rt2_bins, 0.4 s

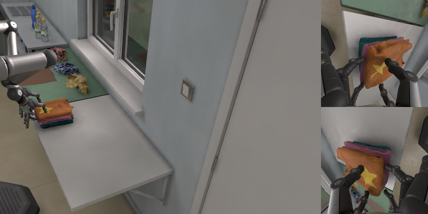R 379 13 863, 56 5 -83, -83 5 -56, 50, tips 0 -35 145, 23 103 128, 0 33 147, -23 102 130. L 388 126 863, 55 -11 -82, 83 -5 56, 49, tips 0 34 145, 23 -103 129, 0 -33 147, -23 -103 128. Base. Camera -116 -1586 2049, 57 61 -55, 78 -61 12

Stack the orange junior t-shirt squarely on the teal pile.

0 126 128 129 128 128 128 148 128 128 128 128 128 128 128 128 128 128 128 128 126 128 129 128 128 128 149 128 128 128 128 128 128 128 128 128 128 128 128 128 128 128
